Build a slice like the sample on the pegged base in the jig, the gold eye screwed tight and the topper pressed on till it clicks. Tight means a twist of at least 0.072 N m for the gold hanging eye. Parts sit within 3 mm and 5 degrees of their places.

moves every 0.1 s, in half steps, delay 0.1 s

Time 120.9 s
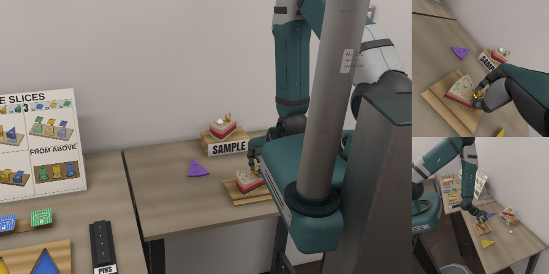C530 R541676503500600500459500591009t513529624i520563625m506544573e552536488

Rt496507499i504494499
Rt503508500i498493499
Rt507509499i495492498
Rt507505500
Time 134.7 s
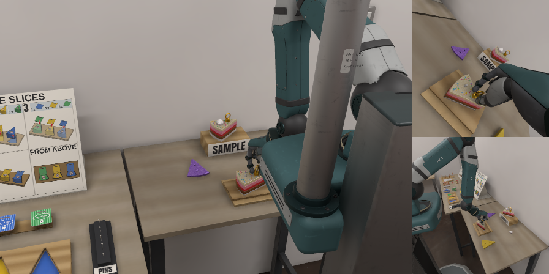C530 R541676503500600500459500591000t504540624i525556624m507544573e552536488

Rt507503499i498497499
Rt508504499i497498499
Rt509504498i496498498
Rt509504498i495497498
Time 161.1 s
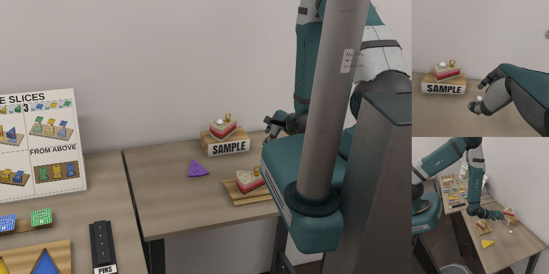C530 R553664534466589531519475595023t515520624i515574626m506543574e568538494

R516530554489484470500
R513538552483484471500
R513544550480484474500
R514546546478484476500
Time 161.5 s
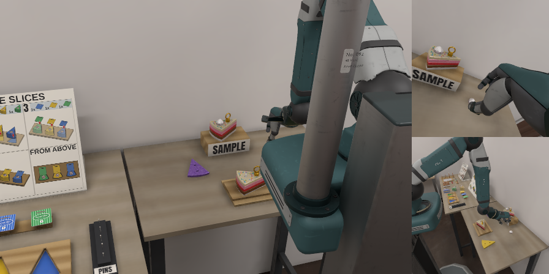C530 R556671545482596521503480598023t515520624i515574626m506543574e570539495

R513546540479484478500
R510540535482486483500
R508528525487490488500
R506518517492492492500
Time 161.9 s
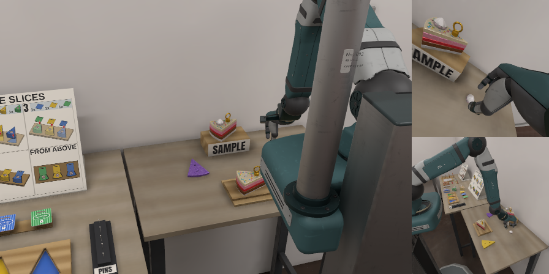C530 R559681553496600504490496599023t515520624i515574626m506543574e571545499

hold
R502502502
hold
hold
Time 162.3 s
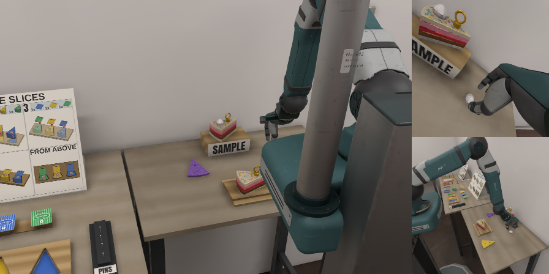C530 R559683555500600501486499599023t515520624i515574626m506543574e571547500

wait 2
R500512500498500500500
R500524500
R500528500
R500526500
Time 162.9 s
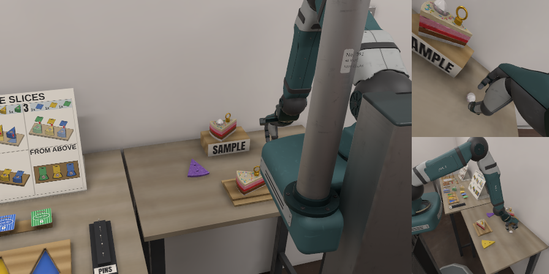C530 R559686555500600500486500599023t515520624i515574626m506543574e571549500

R500520500
R500514500
hold
hold
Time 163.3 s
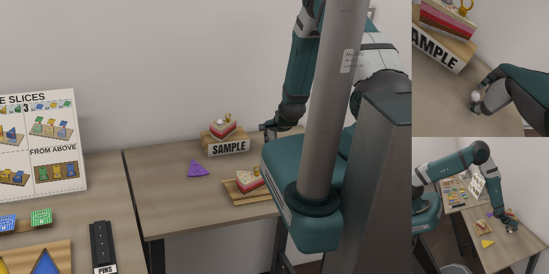C530 R559690555500600500486500599023t515520624i515573625m506543574e571553502

Rt500504500i500494500
R500500500
Rt500504500i500494500
Rt500504500i500493499
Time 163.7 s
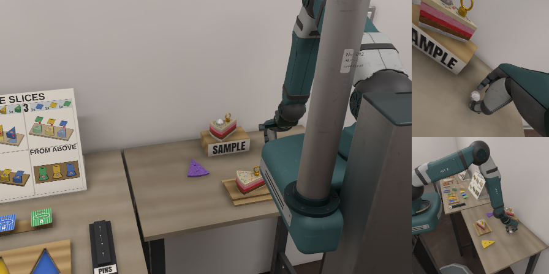C530 R559690555500600500486500599018t515523624i515570626m506543574e571553502

Ri500493499
Rt500503500i500494500
Rt500503500i500496500
Rt500504500i501496500
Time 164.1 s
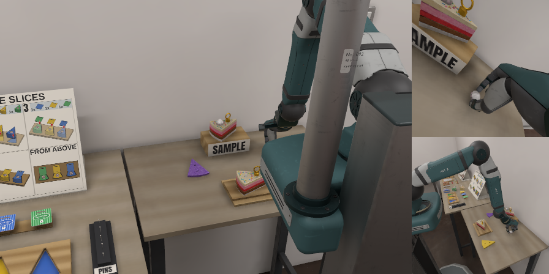C530 R559690555500600500486500599012t515527624i515563626m506543574e571553502

Rt500501500i500498500
Rt500504499i501494498m500500499
R500500500m500500497
R500488500t500506499i501493499
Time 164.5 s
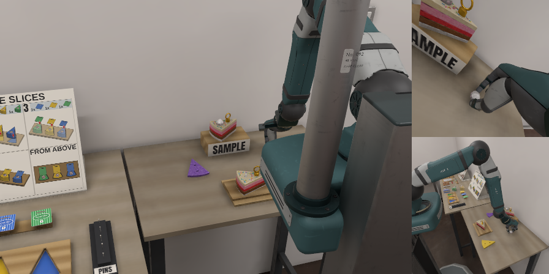C530 R559690555500600500486500599011t515527624i516562625m506544573e571553502

R500472500i501495499m500500497
R502450500m500500497
R500430498t501506499m500500497
R493416487m500500497
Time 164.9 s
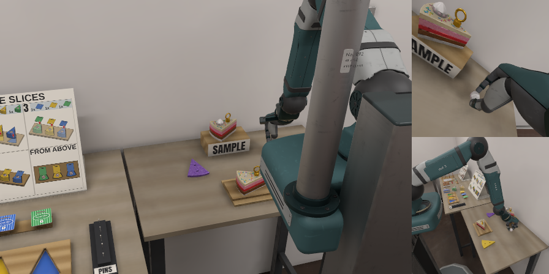C530 R559682555500600500486500599010t515527625i516561625m506544570e571548500

R485414470500496500500
R471436443500492500500
R457466417498488500500
R451488406498484500500
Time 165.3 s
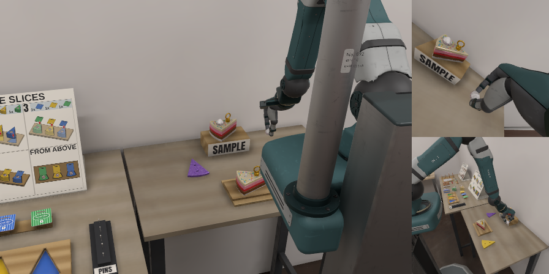C530 R554666543500600500481500598010t515527625i516561625m506544567e569530489

R450496402500482500500
R450500400500482500500
R448502401498480500500
R448502401498480500500
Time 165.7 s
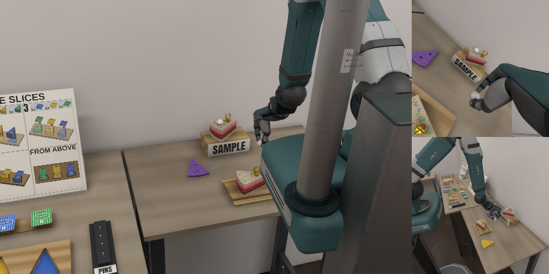C530 R544666522500600500467500594010t515527625i516561625m506544567e561526484

R448502403498478500500
R452508412498478500500
R459518425498480500500
R473528453
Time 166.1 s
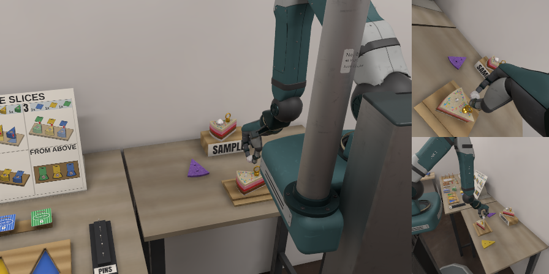C530 R536667505501600500454500589010t515527625i516561625m506544567e554526480

R486530481500496502500
R495520495
hold
hold
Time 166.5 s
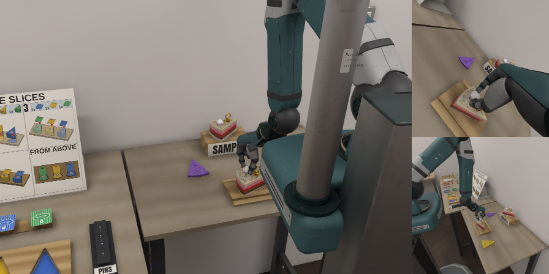C530 R533672501500600500451500587010t515527625i516561625m506544567e548531482

hold
R498506502t502510498i501492498m500501498
R498514502t502512497i501490497
R498514502m500500497
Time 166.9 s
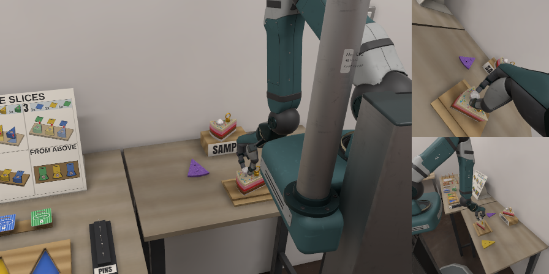C530 R533673501500600500451500587010t516528625i516561625m506544566e548532483

R500510500i501489497m500500497
R502508500t499502499i501497499
R500510500t498500500i500499500m500501500
R500512500m500500502
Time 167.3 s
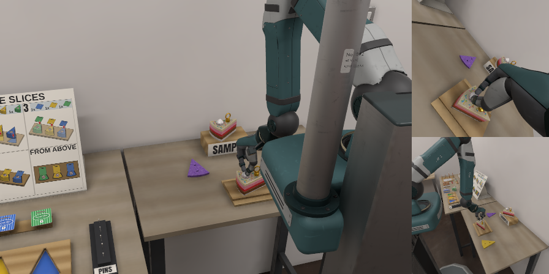C530 R533674501500600500451500587000t517535623i517554623m507545563e547534484

R502514500t499502500i500500501m500499503
hold
hold
hold
R502500500t499501500
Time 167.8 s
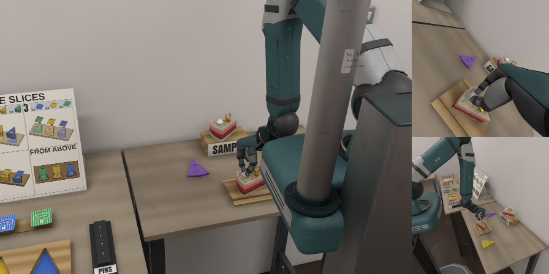C530 R533675501499600500451499587000t517534623i517554624m507544566e547534484

R502484500
R500460502t500499500i500501500
R505442505502502500500t500494500i499509500m500500501
R522444526509510504500t500484501i499519501m500499503
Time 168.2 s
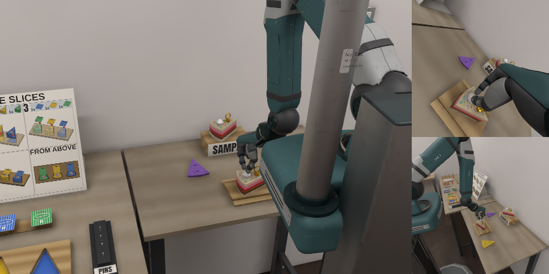C530 R533669501500600500451500587000t516534623i517555624m507544566e550526479

R542454552518518508500t499486501i499518501m500498504
R554464568525522511500m500498504
R557470572527522511500i499505500m500501505
R556474570526520509500
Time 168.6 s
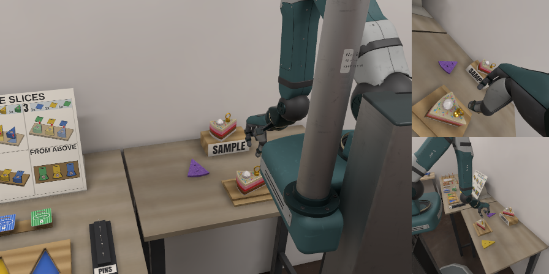C530 R542659513494599515464484592023t515520624i516574625m507542571e560524481

R552476562524518507500t500499500
R541482548519514504500
R530490532513508503500
R516496517508504500500
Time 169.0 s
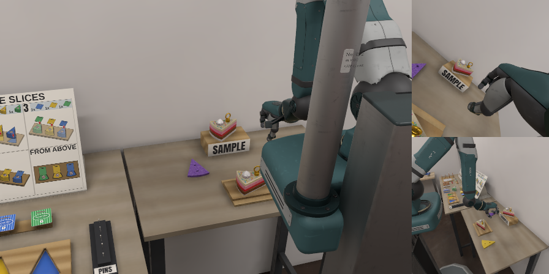C530 R551654526492595530476468592025t515519624i515575625m507544574e566525485

hold
hold
hold
hold
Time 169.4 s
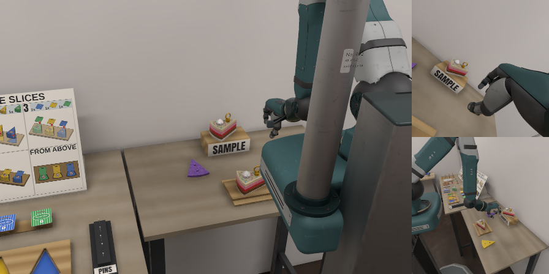C530 R552654527492594533477466591025t515519624i515575625m507544574e566526485

hold
hold
hold
hold
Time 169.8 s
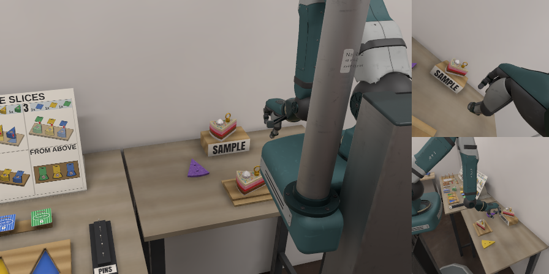C530 R552654527492594533477466591025t515519624i515575625m507544574e566526485

hold
hold
hold
hold
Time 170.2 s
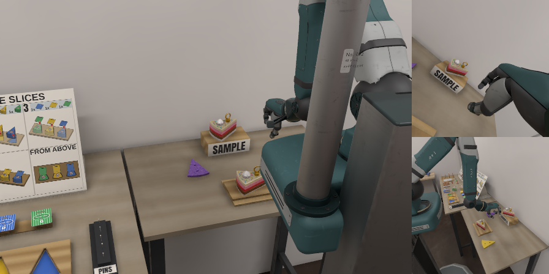C530 R552654527492594533477466591025t515519624i515575625m507544574e566526485

done
